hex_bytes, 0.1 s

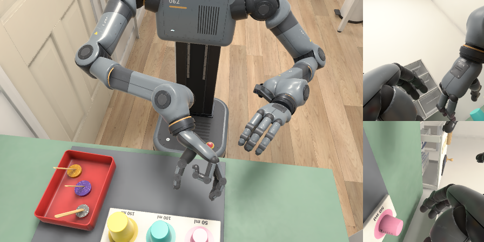R 33 613 270, -22 57 -79, 96 0 -27, 70, tips 17 3 124, 27 90 125, 6 90 125, -13 40 66. L 163 565 365, -54 53 -65, 28 85 45, 62, tips 17 -7 124, 27 -86 125, 6 -85 125, -16 -86 121. Camera 752, 0 79 61, 100 0 0

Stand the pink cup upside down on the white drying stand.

8047F17EC80080080043E8008008008008008008008008008008008007FF8017FF8008008005AC800800800800800800800800800800800800
